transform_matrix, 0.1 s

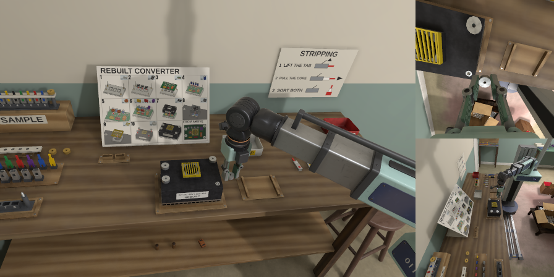R 525 -403 123, 0 0 -100, -97 -25 0, 23. Base. Camera 742 155 753, -18 -74 -64, -98 15 9
matrix: 0.251 -0.968 -0.002 0.525 -0.968 -0.251 0.001 -0.403 -0.001 0.001 -1.000 0.123; gripper: 0.023
base: 0.000 0.000 0.000

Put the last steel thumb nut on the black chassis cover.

matrix: 0.552 -0.834 -0.002 0.556 -0.834 -0.552 0.000 -0.398 -0.001 0.001 -1.000 0.127; gripper: 0.000
